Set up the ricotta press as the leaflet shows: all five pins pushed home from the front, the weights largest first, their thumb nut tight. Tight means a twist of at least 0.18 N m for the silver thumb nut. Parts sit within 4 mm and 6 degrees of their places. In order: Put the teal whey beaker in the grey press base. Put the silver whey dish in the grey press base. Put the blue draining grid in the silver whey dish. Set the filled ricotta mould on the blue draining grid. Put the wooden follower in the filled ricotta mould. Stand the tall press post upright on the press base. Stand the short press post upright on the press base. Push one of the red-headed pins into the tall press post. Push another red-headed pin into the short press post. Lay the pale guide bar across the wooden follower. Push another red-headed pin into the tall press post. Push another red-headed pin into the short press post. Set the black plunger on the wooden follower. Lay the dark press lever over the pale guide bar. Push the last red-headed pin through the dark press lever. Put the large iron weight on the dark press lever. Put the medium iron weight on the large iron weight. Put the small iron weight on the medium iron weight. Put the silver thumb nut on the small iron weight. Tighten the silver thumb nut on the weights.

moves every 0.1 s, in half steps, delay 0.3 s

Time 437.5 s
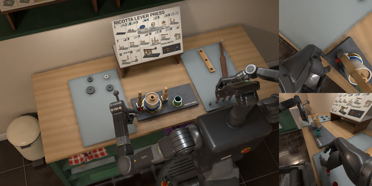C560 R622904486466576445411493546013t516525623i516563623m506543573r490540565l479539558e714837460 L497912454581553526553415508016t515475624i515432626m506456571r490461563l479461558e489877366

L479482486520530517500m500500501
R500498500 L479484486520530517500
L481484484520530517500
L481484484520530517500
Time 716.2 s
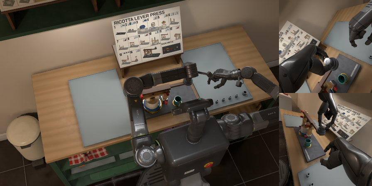C560 R607886490464593488418475551015t515526624i515569625m507543574r490541566l478539560e690839423 L571871494496600499480498402020t520471624i523434626m505439624r490457556l478458551e492823444

Lt490468485
hold
L499498498500500500500
hold
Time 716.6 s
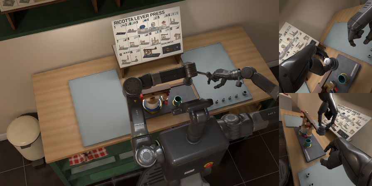C560 R607886490464593488418475551015t515526624i515569625m507543574r490541566l478539560e690839423 L571871494496600499477498403020t518471624i523434626m505439625r490457556l478458551e491823444

Lt503470488i498522492m500512495
Lt514485495i499508498m499511496
L498498497m499513495
Lt511486494i499504500m499515493
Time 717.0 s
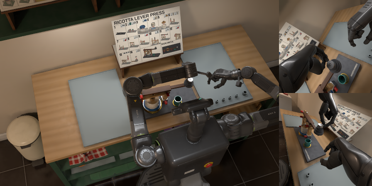C560 R607886490464593488418475551015t515526624i515569625m507543574r490541566l478539560e690839423 L571871494496600499477498403000t504451616i521451619m506443622r490457556l478458551e491823444

Lt508490496i500503500m500514493r500499498l500499499
Lt507493498i500501501m500512495
Lt507504502i502493503m500504498r500501501l500501501
Lt505521505i502480504m500490500r500502504l502504504
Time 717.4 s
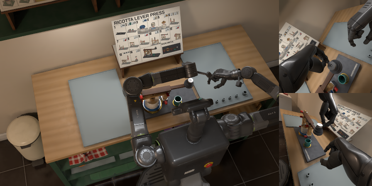C560 R607886490464593488418475551015t515526624i515569625m507543574r490541566l478539560e690839423 L571871494496600499477498403000t510449617i521454620m505443624r490457556l478458551e491823444

Lt504531506i503475504m501482501r500504508l501503509
Lt503528505i501482503r500502509
Lt501521502i500489501l500500505
Lt501513501
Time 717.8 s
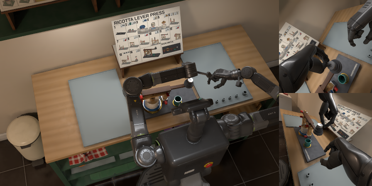C560 R607886490464593488418475551015t515526624i515569625m507543574r490541566l478539560e690839423 L571871494496600499477498403000t512454619i522448623m505442624r490458557l478459551e491823444

Lt501509501
Lt501504501
Lt502500500m500500499
Lt502498500
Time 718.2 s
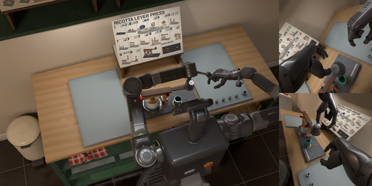C560 R607886490464593488418475551015t515526624i515569625m507543574r490541566l478539560e690839423 L571871494496600499477498403042t514483624i523427626m506425626r490460565l478461559e491823444

Lt502497500
Lt502497500
Lt502496500
Lt502496500
Lt502496500
Lt501496500
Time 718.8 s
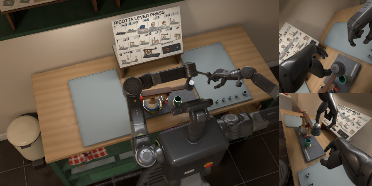C560 R607886490464593488418475551015t515526624i515569625m507543574r490541566l478539560e690839423 L571871494496600499477498403044t515485624i523426626m506425625r490460565l478461559e491823444

Lt501497500i500499499m500499500
L499492498503500500500t501499500i500498499m500498500
L499484498506500501500i500498500
L501474492511500502500
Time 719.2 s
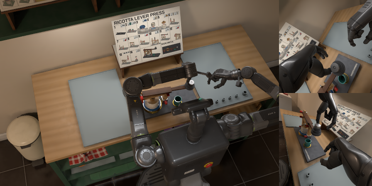C560 R607886490464593488418475551015t515526624i515569625m507543574r490541566l478539560e690839423 L571871494496600499477498403041t515482625i523426626m506425625r490460565l478461559e491823444

L504470482514500502500
L509474471514500502500t501500500
L511486462511500502500t500501500
L510500460508500501500t499501500
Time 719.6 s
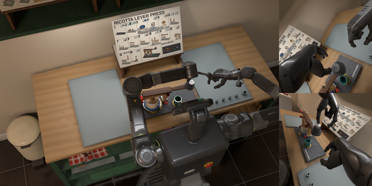C560 R607886490464593488418475551015t515526624i515569625m507543574r490541566l478539560e690839423 L571868493495600504477503403043t516482625i524424626m506424625r490460565l478461559e491822443

L508510467506500501500
L504518479
L503524490501500502500
L499524496
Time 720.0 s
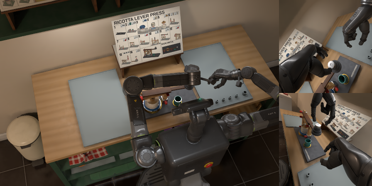C560 R607886490464593488418475551015t515526624i515569625m507543574r490541566l478539560e690839423 L573866487494599511476509403043t516482625i523424626m506423625r490460565l478461559e491818442

L499518498
L497510500e503500500
hold
hold
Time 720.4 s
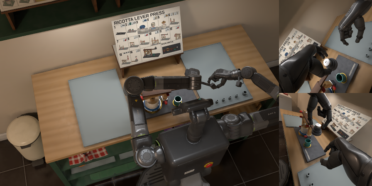C560 R607886490464593488418475551015t515526624i515569625m507543574r490541566l478539560e690839423 L574871485493599512476510403044t515482625i523424626m506423625r490460565l478461559e492820443

hold
Lt500499500i500501500
L499498498t500495500i500506500m500505500
hold
Lt500495500i500506500m500505500
Lt500496500i500506500m500505500
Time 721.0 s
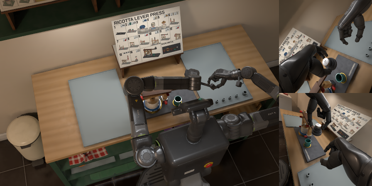C560 R607886490464593488418475551015t515526624i515569625m507543574r490541566l478539560e690839423 L574872485493599512476510403044t515482625i523424626m506423625r490460565l478461559e492820443

Lt500496500i500506500
Lt500495500i500506500m500500501
Lt500495500i500506500m500498500
Lt500498500i500501500m500498500
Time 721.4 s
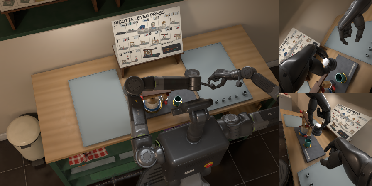C560 R607886490464593488418475551015t515526624i515569625m507543574r490541566l478539560e690839423 L574872485493599512476510403031t515476625i524432626m506429625r490460565l478461559e492820443

Lt500492498i499505498m500505498
Lt501484495i499509497m500510497r500499497l501500497
Lt502477492i498513495m499512496r500500497
Li498513496r500500497
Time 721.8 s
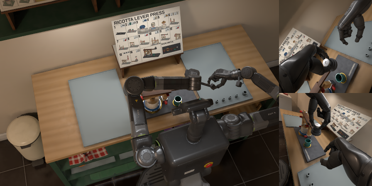C560 R607886490464593488418475551015t515526624i515569625m507543574r490541566l478539560e690839423 L574872485493599512476510403026t515473625i524435626m506429625r490460565l478461559e492820443

Lt501483495i498511497m500508498r500500497l501500498
Ll501499498
Lt502483495r500500497l500500498
Lr500499497l500500498
L497496500
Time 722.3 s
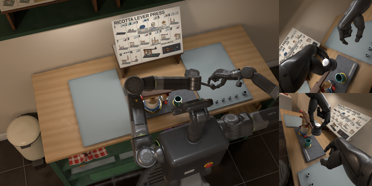C560 R607886490464593488418475551015t515526624i515569625m507543574r490541566l478539560e690839423 L574872485493599512476510403021t515471624i524437626m506433625r490460562l479461556e492820443

L496494498r500499498l500499498
L496492498
L496488498
L496488501497500500500t502480494i498512496m499510497r500499499l500499499
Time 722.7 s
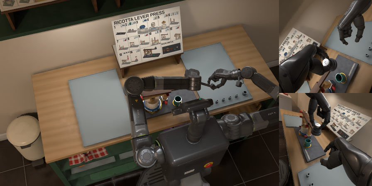C560 R607886490464593488418475551015t515526624i515569625m507543574r490541566l478539560e690839423 L574872485493599512476510403021t515471624i524437626m507433625r490459558l479460553e492820443

L494488505t503478493i498514496m499511496
L493490508496498498500t503476491i498515495m499512495r500499499l500499499
L494492509496496498500t503475491r499499499
L493494510496496498500i497513495
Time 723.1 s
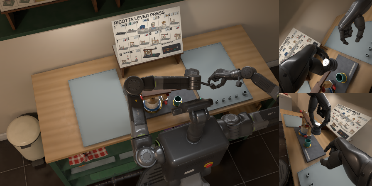C560 R607886490464593488418475551015t515526624i515569625m507543574r490541566l478539560e690839423 L574870485493599512476510403021t515471624i524437626m506433625r490459557l478459552e492819442

L494492512496496498500
L493492510494496499500
L493494510494496499500
L494496512496496498500
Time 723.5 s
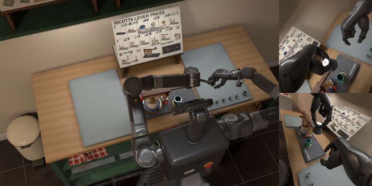C560 R607886490464593488418475551015t515526624i515569625m507543574r490541566l478539560e690839423 L573870487494599509478507403020t515471624i525438625m506433625r490458556l478458551e491820443

L494494512496496498500
L494494512494496499500
L493494510494494499500
L493496510496494498500
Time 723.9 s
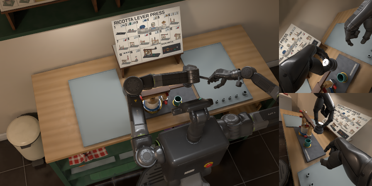C560 R607886490464593488418475551015t515526624i515569625m507543574r490541566l478539560e690839423 L572869489495600505481504402020t515471624i524438625m505433625r489458556l478458551e491821443

L493496510496496498500
L494498509496498498500
L498498507497498500500
L500502503
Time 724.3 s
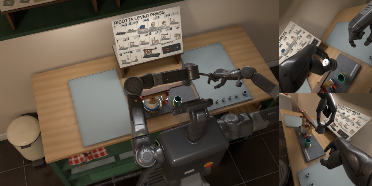C560 R607886490464593488418475551015t515526624i515569625m507543574r490541566l478539560e690839423 L571869492496600501484500401020t515471624i524438625m505433625r489458556l478458551e492822443

L500502500
L499502498
L499502498
hold
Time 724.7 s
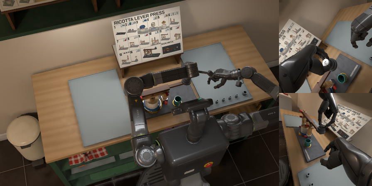C560 R607886490464593488418475551015t515526624i515569625m507543574r490541566l478539560e690839423 L570870494496600499485498401020t515471624i524438625m505433625r489458556l478458551e492823444

hold
L499496498
hold
hold
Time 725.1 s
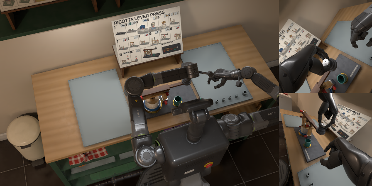C560 R607886490464593488418475551015t515526624i515569625m507543574r490541566l478539560e690839423 L571871494496600499485498401020t515471624i524438625m505433625r489458556l478458551e492823444

hold
hold
hold
hold
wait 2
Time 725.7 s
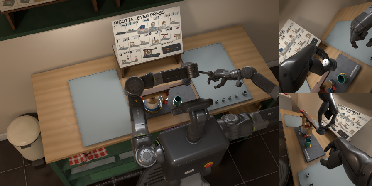C560 R607886490464593488418475551015t515526624i515569625m507543574r490541566l478539560e690839423 L571871494496600499485498401020t515471624i524438625m505433625r489458556l478458551e493823444

L499498498t503484495i498508497m500508497
Lt501496499i500502499m500502499
Lt500501500i500499500m500499500
Lt500501500i500499500m500498500
Lt500501500i500498500m500498500
Lt500502500i500498500m500498500
Lt500506500i500491500m500494500r500501502l500501501
Lt500508500i499489500m500492500r501503503l500500503
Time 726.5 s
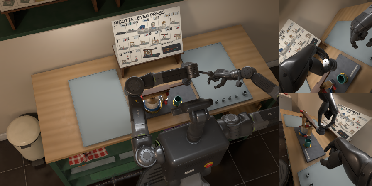C560 R607886490464593488418475551015t515526624i515569625m507543574r490541566l478539560e690839423 L571871494496600499485498401024t515474625i524436625m505432625r489458556l478458551e493823444

Li500492500m501495500r500501506l500501504
Lt500503500i500497500m501499500r500501504l501503504
Ll501502505
Lr500500502
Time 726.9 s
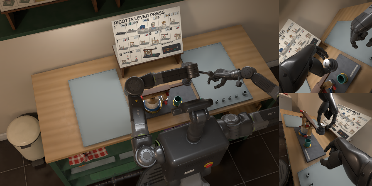C560 R607886490464593488418475551015t515526624i515569625m507543574r490541566l478539560e690839423 L571871494496600499485498401034t515477625i524430626m505427625r490458557l478459552e493823444

Lr500500502
Lr500500502l501500502
Lr500500502
Lr500500502
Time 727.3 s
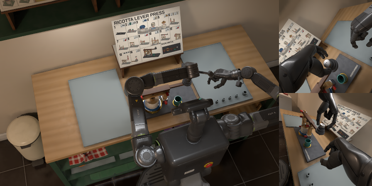C560 R607886490464593488418475551015t515526624i515569625m507543574r490541566l478539560e690839423 L571871494496600499485498401042t515482625i524425625m506425625r490460563l478461558e493823444

Lr500500502
Lt500501500i500499500m500499500
L496494498
L496488498
L498480497
L496474495
L495482494
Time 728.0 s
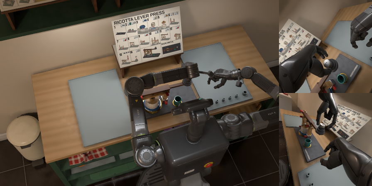C560 R607886490464593488418475551015t515526624i515569625m507543574r490541566l478539560e690839423 L571871494496600499485498401043t515482625i524424625m506424625r490460566l479461560e493823444

L494498492
L495514494
L498520497
L499520498
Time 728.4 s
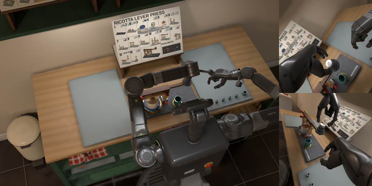C560 R607886490464593488418475551015t515526624i515569625m507543574r490541566l478539560e690839423 L570867493496600499485498401044t515483625i524424626m506424625r490460566l479461560e492821443

L499514498
L499508498
hold
hold
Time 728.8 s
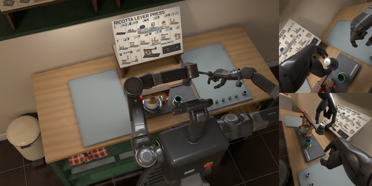C560 R607886490464593488418475551015t515526624i515569625m507543574r490541566l478539560e690839423 L570870493496600499485498401044t515483625i524424626m506424625r490460566l479461560e492823444

hold
Lt500495500i500504500m500504500
Lt500494500i500505500m500505500
Li500505500
Lt500495500i500506500m500505500
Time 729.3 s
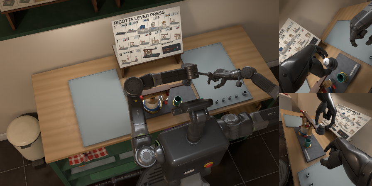C560 R607886490464593488418475551015t515526624i515569625m507543574r490541566l478539560e690839423 L570872493496600499485498401044t515483625i524424626m506424625r490460566l479461560e492824444

Lt500496500i500506500m500504500
Lt500495500i500506500m500505500
Lt500495500i500506500m500505500
Lt501500500i500501500m500505500
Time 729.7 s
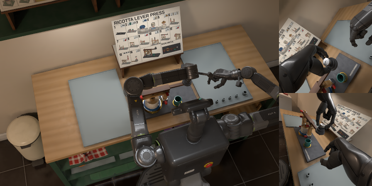C560 R607886490464593488418475551015t515526624i515569625m507543574r490541566l478539560e690839423 L570872493496600499485498401032t515477625i524430626m506429625r490460566l479461560e492824444

Lt500497499i499503499m500501500
Lt501486496i499507498m500504498r500500498l500500498
Lt502477493i498511497m499508496r500500497l500500497
Lt503473491i498514496m499512495r500500497
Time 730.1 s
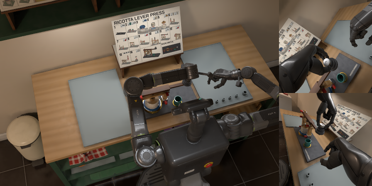C560 R607886490464593488418475551015t515526624i515569625m507543574r490541566l478539560e690839423 L570871493496600499485498401025t515474625i524435626m506434626r490460566l479461560e492824444

Lr500500497l501500497
Lr500500497
Lr500500497l501499498
Lr500500497l500499498
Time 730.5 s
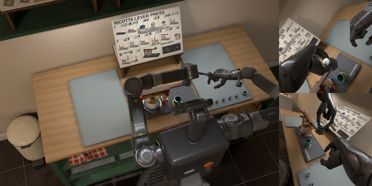C560 R607886490464593488418475551015t515526624i515569625m507543574r490541566l478539560e690839423 L570872493496600499485498401022t515472624i524436626m506434625r490460563l479461557e492824444

hold
L496496498r500499497l500500498
L496492498502500499500
L496488498m500513494l500499498
L498486497
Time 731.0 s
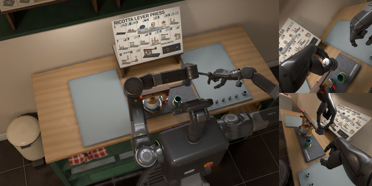C560 R607886490464593488418475551015t515526624i515569625m507543574r490541566l478539560e690839423 L570872493496600499485498401022t515472624i524436626m506434625r490460559l479460554e492824444

L497486500501500502500t502475491i497515495m500511495r500499499
L500488503
L502494503500498500500
L502500503r499498499l500499499
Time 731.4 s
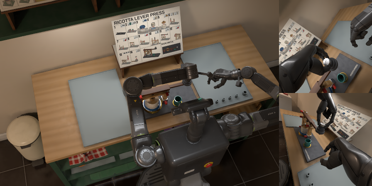C560 R607886490464593488418475551015t515526624i515569625m507543574r490541566l478539560e690839423 L570870493497600500486499401021t515472624i525436626m506436625r490459557l478459552e491823444

L501502502
L501502502
hold
L500498497
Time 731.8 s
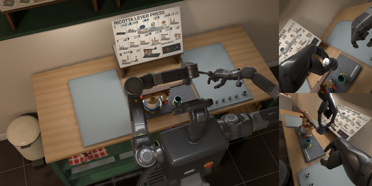C560 R607886490464593488418475551015t515526624i515569625m507543574r490541566l478539560e690839423 L570870494496600499487499401021t515472624i524436626m506435625r490457556l478458551e492823444

hold
hold
hold
L499498498t501483495i498510497m500507497
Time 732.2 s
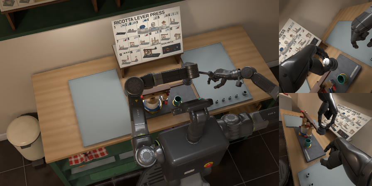C560 R607886490464593488418475551015t515526624i515569625m507543574r490541566l478539560e690839423 L571871494496600500487499401021t515472624i524436626m506435625r490457556l478458551e493824444

Lt500496499i500502499m500502499
Lt500501500i500499500m500499500
Lt500501500i500499500m500499500
Lt500501500i500498500m500498500
Lt500502500i500498500m500498500
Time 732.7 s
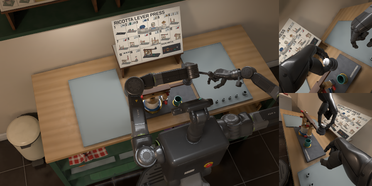C560 R607886490464593488418475551015t515526624i515569625m507543574r490541566l478539560e690839423 L571871494496600500487499401022t515472624i524435626m506435625r490457556l478458551e493824444

Lt500506500i500492500m500493500r500501502l500501501
Lt500508499i500491499m500491500r501503503l501503503
Lt500506499i499494499m500494500r500501505l500501504
Lt500502500r500501504l501501503
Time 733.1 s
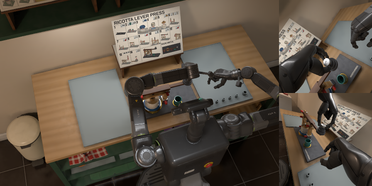C560 R607886490464593488418475551015t515526624i515569625m507543574r490541566l478539560e690839423 L571871494496600500486499401027t515475625i524433626m506433625r490457556l478458551e493824444

Lr500499505l501501505
Lr500501505
Lr500501504l500500504
Lr500500502
